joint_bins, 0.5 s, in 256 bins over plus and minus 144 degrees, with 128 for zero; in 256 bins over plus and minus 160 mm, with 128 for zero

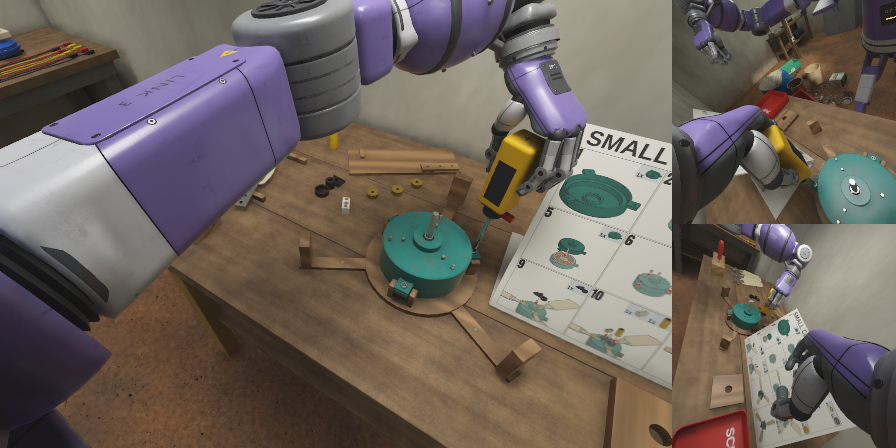R joints 101 75 -42 99 108 -89 -26, 462 -332 322, 0 0 -100, 61 79 0, 16, tips 17 25 106, 17 69 108, 6 44 74, -10 40 66. L joints 119 9 -81 37 121 -98 -83, 576 28 219, -7 2 -100, 45 89 -2, 36, tips 16 -20 125, 21 -71 125, 4 -70 126, -12 -66 121. Torso joints 410. Base. Head 32 47. Camera 161 43 491, 58 36 -73, 53 -85 0

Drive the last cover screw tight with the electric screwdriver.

128 128 128 128 128 128 128 43 128 128 128 128 128 128 128 128 128 128 128 128 128 140 128 150 126 145 155 56 127 129 128 128 128 128 128 128 128 128 128 128 128 128 128 128 128 128
